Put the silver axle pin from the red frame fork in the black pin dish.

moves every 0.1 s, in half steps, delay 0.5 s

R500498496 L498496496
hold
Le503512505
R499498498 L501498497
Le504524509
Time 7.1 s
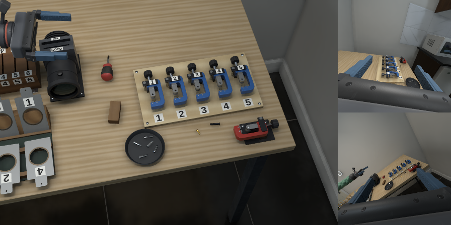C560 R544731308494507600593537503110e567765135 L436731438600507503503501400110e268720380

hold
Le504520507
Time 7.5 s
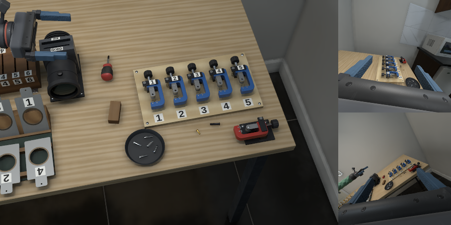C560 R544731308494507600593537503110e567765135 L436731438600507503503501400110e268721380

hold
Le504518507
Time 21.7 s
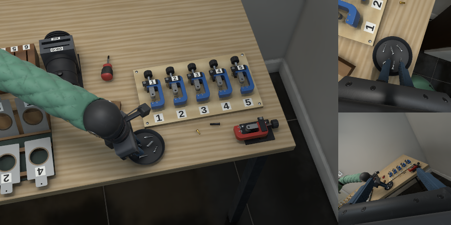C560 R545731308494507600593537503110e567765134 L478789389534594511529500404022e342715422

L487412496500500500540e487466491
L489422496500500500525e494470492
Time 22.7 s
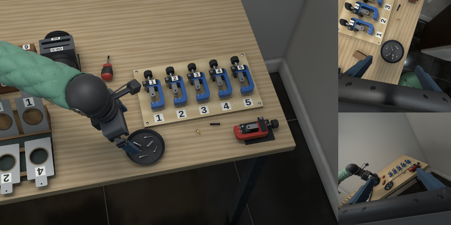C560 R545731308494507600593537503110e567765135 L474760388534593511530500404110e335704419

hold
hold
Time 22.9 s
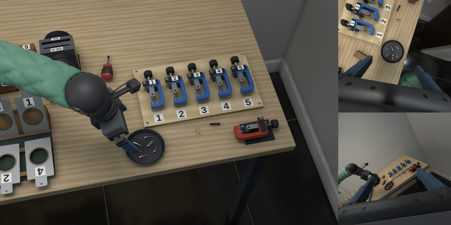C560 R545731308494507600593537503110e567765135 L474760388534593511529500404110e334704418

hold
hold
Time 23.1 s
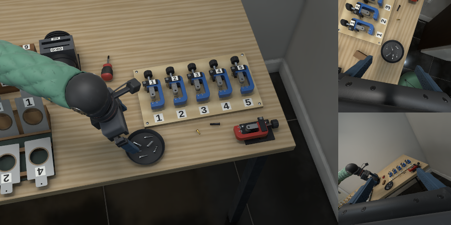C560 R545731308494507600593537503110e567765135 L474760388534593511530500404110e334704418

hold
hold
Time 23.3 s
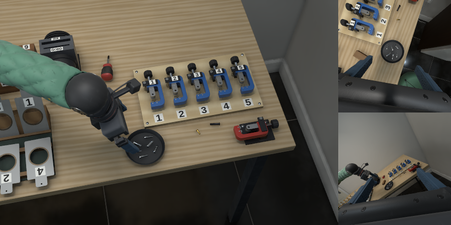C560 R545731308494507600593537503110e567765135 L474760388534593511530500404110e334704418

hold
hold
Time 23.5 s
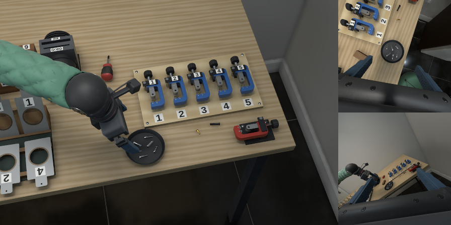C560 R545731308494507600593537503110e567765135 L474760388534593511529500404110e334704419

done
